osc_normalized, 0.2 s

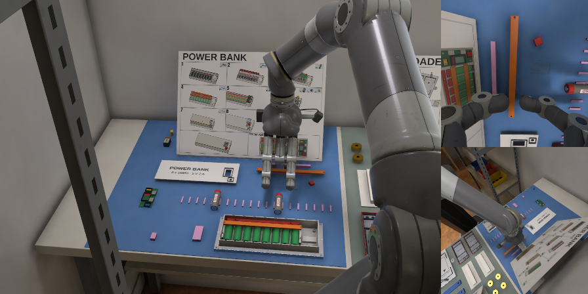R 647 -310 49, -1 1 -100, -69 73 2, 13, tips 0 -19 158, 30 124 158, 0 17 160, -30 125 157. Base. Camera -150 449 860, 67 -47 -57, -60 -79 -5

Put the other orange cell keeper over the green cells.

[0.006, -0.007, -0.012, 0.001, 0.001, 0.014, 0.83, 0.000, 0.000, 0.000, 0.000, 0.000, 0.000, 0.000, 0.000, 0.000, 0.000, 0.000, 0.000, 0.000, 0.000, 0.000]
